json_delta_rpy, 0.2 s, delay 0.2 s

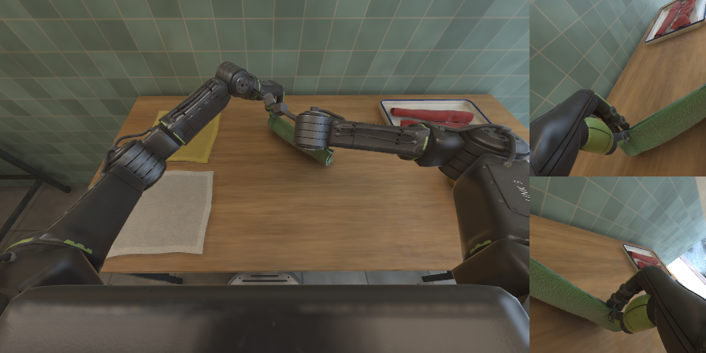R 491 -180 103, 18 -14 -97, 69 -69 23, 2, tips 12 34 125, 24 50 126, 6 51 126, -10 43 56, -22 42 51. L 634 -40 103, 13 -18 -98, -70 68 -22, 0, tips 18 -35 125, 25 -50 126, 6 -49 124, -10 -42 56, -22 -42 51. Base. Head 0 57. Camera 94 -1 540, 54 0 -84, 0 -100 0

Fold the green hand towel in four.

{"right": {"position": {"x": -3.4, "y": 3.3, "z": -2.6}, "rotation": {"roll": -0.4, "pitch": -0.4, "yaw": 0.0}, "grip": 0.00}, "left": {"position": {"x": -2.7, "y": 3.3, "z": -2.0}, "rotation": {"roll": -0.4, "pitch": -0.4, "yaw": 0.0}}}
